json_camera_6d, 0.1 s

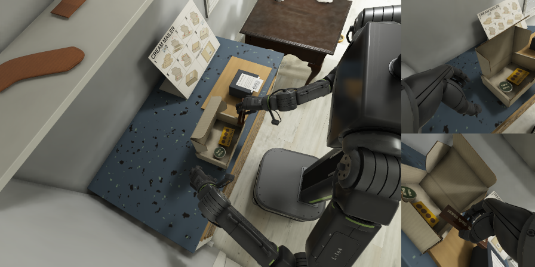R 187 -96 932, -23 23 95, -95 -27 -16, 20, tips 13 22 105, 21 55 105, 5 55 105, -9 35 47, -18 35 43. L 24 151 764, 33 10 94, 80 49 -34, 56, tips 12 -6 105, 18 -74 105, 3 -74 105, -10 -74 102, -24 -76 91. Base. Camera 1759, -14 -40 -91
{"right": {"position": [0.187, -0.096, 0.932], "rotation": [-0.216, 0.934, -0.283, -0.950, -0.269, -0.161], "gripper": 0.020, "thumb": [0.013, 0.022, 0.105], "index": [0.021, 0.055, 0.105], "middle": [0.005, 0.055, 0.105], "ring": [-0.009, 0.035, 0.047], "little": [-0.018, 0.035, 0.043]}, "left": {"position": [0.024, 0.151, 0.764], "rotation": [0.496, -0.865, -0.079, 0.803, 0.491, -0.336], "gripper": 0.056, "thumb": [0.012, -0.006, 0.105], "index": [0.018, -0.074, 0.105], "middle": [0.003, -0.074, 0.105], "ring": [-0.010, -0.074, 0.102], "little": [-0.024, -0.076, 0.091]}, "base": [0.000, 0.000, 0.000]}

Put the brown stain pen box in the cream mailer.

{"right": {"position": [0.162, -0.041, 0.915], "rotation": [-0.314, 0.900, -0.301, -0.928, -0.358, -0.104], "gripper": 0.005, "thumb": [0.015, 0.045, 0.097], "index": [0.019, 0.043, 0.101], "middle": [0.004, 0.044, 0.100], "ring": [-0.009, 0.035, 0.047], "little": [-0.018, 0.035, 0.043]}, "left": {"position": [0.023, 0.151, 0.764], "rotation": [0.496, -0.865, -0.079, 0.803, 0.491, -0.337], "gripper": 0.056, "thumb": [0.012, -0.005, 0.105], "index": [0.018, -0.074, 0.105], "middle": [0.003, -0.074, 0.105], "ring": [-0.010, -0.074, 0.102], "little": [-0.024, -0.076, 0.092]}, "base": [0.000, 0.000, 0.000]}
